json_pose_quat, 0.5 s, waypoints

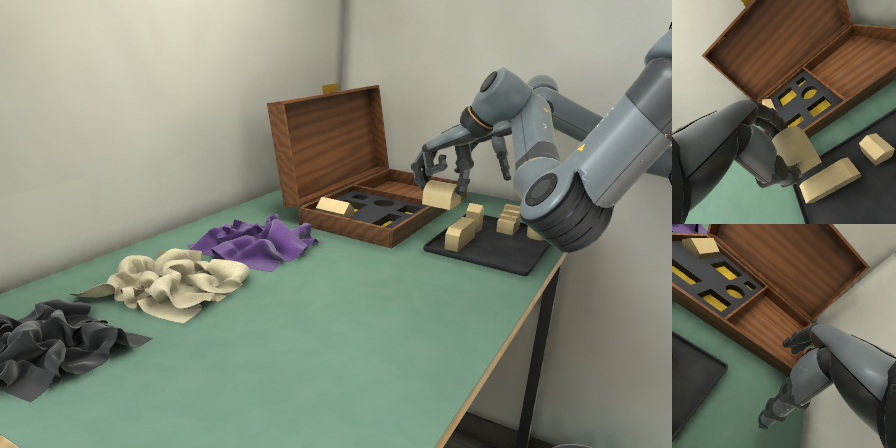R 498 -224 877, 0 0 -100, 100 0 0, 96, tips 17 -13 122, 29 106 124, 6 107 125, -18 107 121. L 489 52 906, -1 0 -100, -100 -1 1, 55, tips 17 -11 123, 27 -83 125, 6 -83 124, -14 -42 56. Base. Camera 73 1123 1224, 50 -80 -34, -84 -54 4
{"right": {"position": [0.498, -0.224, 0.877], "rotation": [0.000, 0.707, 0.707, 0.000], "gripper": 0.096, "thumb": [0.017, -0.013, 0.122], "index": [0.029, 0.106, 0.124], "middle": [0.006, 0.107, 0.125], "ring": [-0.018, 0.107, 0.121]}, "left": {"position": [0.489, 0.052, 0.906], "rotation": [0.006, 0.712, -0.702, -0.005], "gripper": 0.055, "thumb": [0.017, -0.011, 0.123], "index": [0.027, -0.083, 0.125], "middle": [0.006, -0.083, 0.124], "ring": [-0.014, -0.042, 0.056]}, "base": [0.000, 0.000, 0.000]}

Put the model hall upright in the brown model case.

{"left": {"position": [0.691, 0.030, 0.897], "rotation": [0.004, 0.712, -0.702, -0.001], "gripper": 0.040, "thumb": [0.018, -0.028, 0.121], "index": [0.026, -0.074, 0.124], "middle": [0.006, -0.075, 0.123], "ring": [-0.013, -0.042, 0.056]}}
